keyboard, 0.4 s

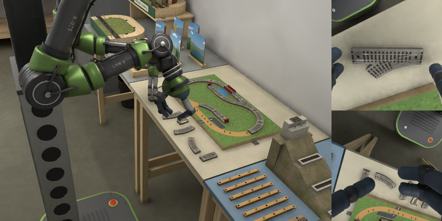R 52 616 885, 0 100 0, -82 0 57, 28, tips 0 -23 129, 12 22 131, -12 22 131. L -24 779 1340, 0 100 0, 7 0 100, 119, tips 0 68 145, 12 -68 147, -12 -67 147. Base. Camera 1663, 2 55 83, 100 -4 0

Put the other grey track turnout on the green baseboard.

R> x1 L> d1 f15 x1
